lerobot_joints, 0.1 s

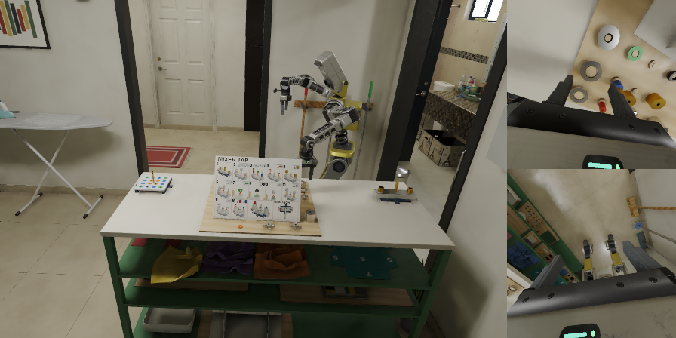R joints 108 13 -88 90 108 -96 79, 403 9 263, 0 0 -100, 0 -100 0, 110. L joints 58 123 -89 85 111 -65 78, 113 675 95, 0 1 -100, 86 50 1, 65. Torso joints 446. Base. Camera -119 2285 927, 28 -85 -44, -95 -32 3
{"right_j1.pos": 108.5, "right_j2.pos": 12.6, "right_j3.pos": -87.6, "right_j4.pos": 90.1, "right_j5.pos": 108.1, "right_j6.pos": -96.2, "right_j7.pos": 79.0, "right_grip.pos": 100, "left_j1.pos": 57.5, "left_j2.pos": 122.9, "left_j3.pos": -89.5, "left_j4.pos": 85.4, "left_j5.pos": 110.9, "left_j6.pos": -64.9, "left_j7.pos": 78.3, "left_grip.pos": 59, "t1.pos": 446.0, "forward.pos": 0.0, "left.pos": 0.0, "turn_left.pos": 0.0}

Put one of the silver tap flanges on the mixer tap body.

{"right_j1.pos": 108.5, "right_j2.pos": 12.6, "right_j3.pos": -87.6, "right_j4.pos": 90.0, "right_j5.pos": 108.1, "right_j6.pos": -96.2, "right_j7.pos": 78.9, "right_grip.pos": 100, "left_j1.pos": 58.3, "left_j2.pos": 120.7, "left_j3.pos": -93.6, "left_j4.pos": 84.5, "left_j5.pos": 110.9, "left_j6.pos": -61.3, "left_j7.pos": 78.2, "left_grip.pos": 59, "t1.pos": 445.9, "forward.pos": 0.0, "left.pos": 0.0, "turn_left.pos": 0.0}
